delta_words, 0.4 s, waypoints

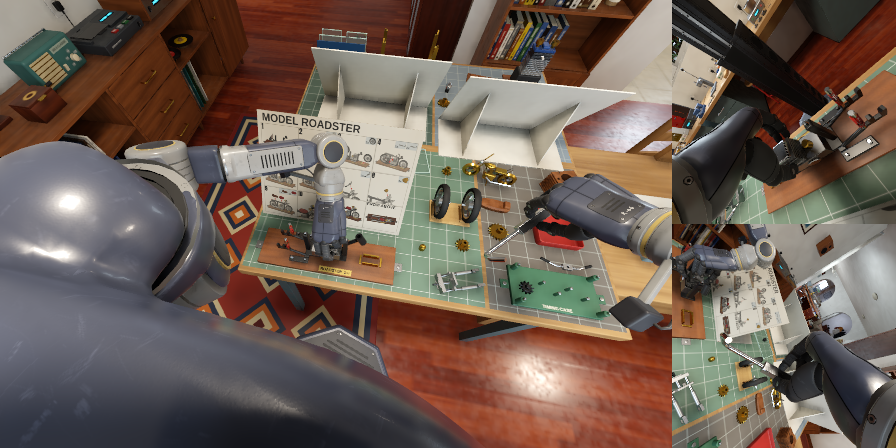R 337 384 220, 14 92 37, -60 -21 77, 3, tips 16 34 124, 16 59 125, 7 45 63, -10 43 56, -22 41 51. L -18 607 279, 18 98 -3, 19 -1 98, 41, tips 14 -17 125, 23 -74 125, 5 -74 125, -10 -42 58, -22 -41 52. Base. Head 29 62. Camera 707, 0 88 48, 100 0 0

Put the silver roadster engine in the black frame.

R left 14 down 43 near 28 tipnear 2 ccw 8 tipright 2 close 3t501519493i503481492m500500500r500500500l500500500 L right 1 up 39 away 1 tipaway 0 open 1t501500500i500499500m500499500r500501506l500501505 B500500500
